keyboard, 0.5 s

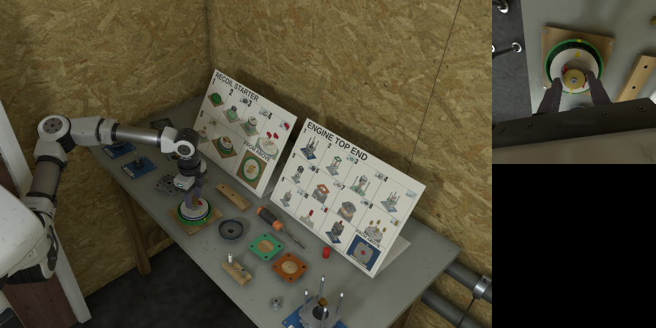R -169 980 994, 0 100 0, 45 0 89, 42. Base. Camera 1886, 0 64 77, 100 0 0

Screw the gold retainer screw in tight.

> x17
